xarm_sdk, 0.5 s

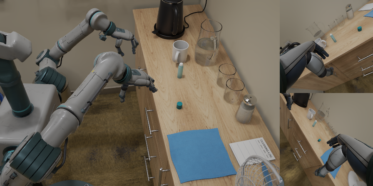R 416 120 710, 0 0 -100, 80 60 0, 93, tips 15 -10 122, 21 103 119, 4 105 123, -13 105 119, -28 101 98. L 358 487 595, 15 -6 -99, -96 -24 -13, 40, tips 15 -18 122, 21 -72 123, 4 -73 123, -12 -75 120, -28 -83 106. Camera 467 -611 1488, -3 68 -73, 100 5 0
right.set_servo_cartesian([416.1, 119.8, 709.7, 179.9, 0.0, 127.0])
right.set_gripper_position(850)
right.move_thumb(14.8, -9.7, 122.0)
right.move_index(21.3, 103.4, 119.1)
right.move_middle(3.9, 105.1, 122.9)
right.move_ring(-12.6, 105.4, 119.5)
right.move_little(-28.4, 101.5, 98.4)
left.set_servo_cartesian([357.5, 486.9, 594.6, -172.4, -5.2, -76.5])
left.set_gripper_position(361)
left.move_thumb(15.1, -17.9, 122.3)
left.move_index(21.2, -72.2, 123.2)
left.move_middle(4.1, -72.6, 123.1)
left.move_ring(-12.5, -74.5, 119.8)
left.move_little(-28.0, -83.5, 106.0)

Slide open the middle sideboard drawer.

right.set_servo_cartesian([416.0, 119.6, 709.3, 179.9, 0.0, 127.0])
left.set_servo_cartesian([353.7, 462.7, 504.4, -162.7, -12.7, -84.7])
left.set_gripper_position(301)
left.move_thumb(15.2, -24.0, 122.0)
left.move_index(21.2, -71.0, 123.2)
left.move_middle(4.1, -71.8, 122.1)
left.move_ring(-12.5, -72.0, 119.9)
left.move_little(-27.8, -73.7, 108.0)
